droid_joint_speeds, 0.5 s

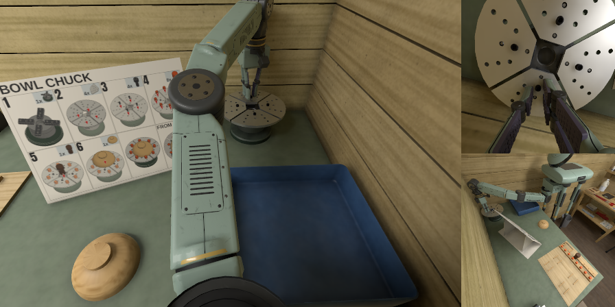R joints -13 108 89 40 80 104 134, 889 -93 976, 0 0 -100, -29 96 0, 16. Torso joints 599. Base. Head -2 45. Camera 237 -3 1331, 71 -2 -71, -3 -100 0

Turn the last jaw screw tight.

[-0.07, 0.03, 0.05, 0.12, -0.09, -0.04, -2.25, 0.87, 0.000, 0.000, 0.000, 0.000, 0.00, 0.00]
